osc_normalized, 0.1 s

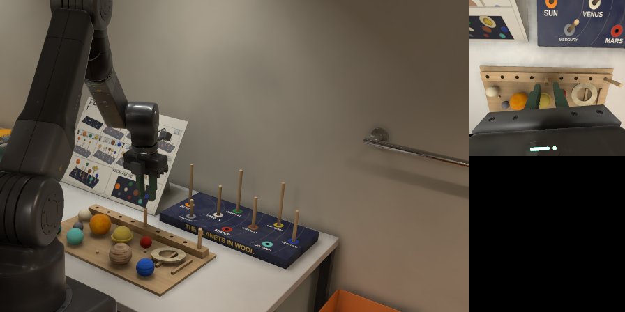R 576 142 123, 9 0 -100, 8 -100 1, 25. Base. Camera -483 -713 731, 82 46 -34, 51 -86 7

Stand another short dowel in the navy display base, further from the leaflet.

[-0.005, 0.003, -0.014, 0.000, 0.000, 0.000, 0.54, 0.000, 0.000, 0.000]
